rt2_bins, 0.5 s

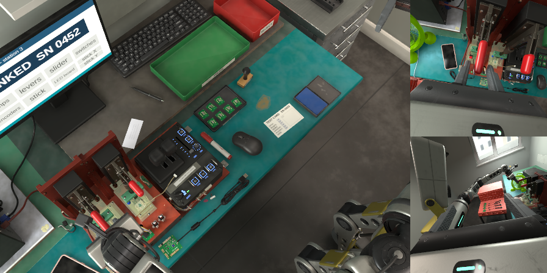R 308 -107 1373, -23 97 -10, 97 22 -14, 110. L 513 576 1082, 53 0 -85, 0 -100 0, 37. Camera 222 544 1997, 31 -29 -91, -69 -72 0

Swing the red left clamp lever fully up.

0 128 128 128 128 128 128 0 129 128 126 128 128 128 255
